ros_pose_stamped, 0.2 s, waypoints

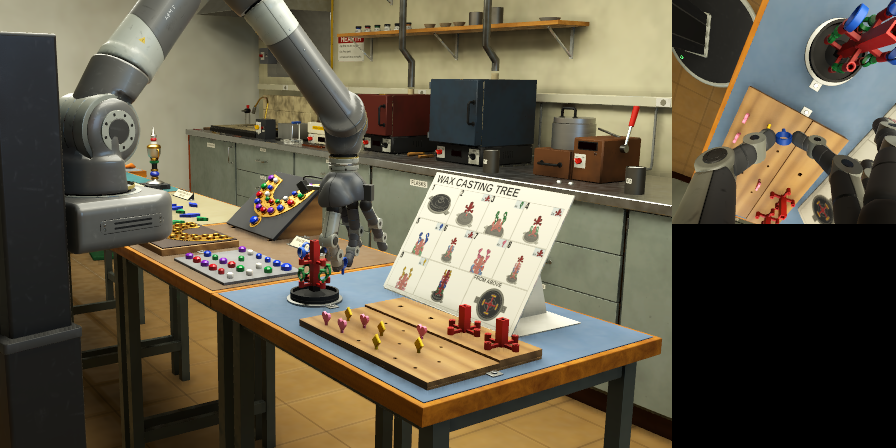R 504 -158 117, 1 0 -100, 97 25 1, 20, tips 0 -23 176, 30 116 164, 0 20 178, -30 116 164. Base. Camera -616 -1223 480, 71 68 -19, 70 -72 1
pose: {position: {x: 0.5043, y: -0.1578, z: 0.1173}, orientation: {x: 0.614, y: 0.790, z: 0.002, w: 0.004}}
gripper: {position: 0.0196}
thumb: {thumb_x: 0.0000, thumb_y: -0.0228, thumb_z: 0.1759}
index: {index_x: 0.0303, index_y: 0.1157, index_z: 0.1638}
middle: {middle_x: 0.0000, middle_y: 0.0201, middle_z: 0.1782}
ring: {ring_x: -0.0303, ring_y: 0.1160, ring_z: 0.1636}
base: {forward: 0.0000, left: 0.0000, turn_left: 0.000}

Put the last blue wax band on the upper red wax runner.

pose: {position: {x: 0.5401, y: -0.0864, z: 0.1302}, orientation: {x: 0.726, y: 0.688, z: 0.003, w: 0.004}}
gripper: {position: 0.0048}
thumb: {thumb_x: 0.0000, thumb_y: -0.0204, thumb_z: 0.1750}
index: {index_x: 0.0303, index_y: 0.1162, index_z: 0.1636}
middle: {middle_x: 0.0000, middle_y: 0.0162, middle_z: 0.1769}
ring: {ring_x: -0.0303, ring_y: 0.1160, ring_z: 0.1637}
base: {forward: 0.0000, left: 0.0000, turn_left: -0.001}
